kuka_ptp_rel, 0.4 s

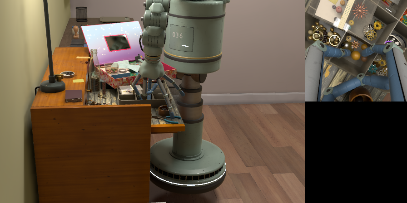R joints 13 32 -18 5 -8 25 -80, 556 88 15, -14 -14 -98, -27 96 -9, 182, tips 0 -30 191, 27 -9 191, 84 116 167, -84 115 167, 37 12 116. Torso joints 231. Camera 1848 879 641, -79 -48 -38, -52 85 2

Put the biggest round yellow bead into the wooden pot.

PTP_REL {A1 -0.17, A2 0.15, A3 0.10, A4 -0.18, A5 -0.25, A6 0.12, A7 0.00}
SET_index({index_x 0.4, index_y -0.1, index_z -0.6})
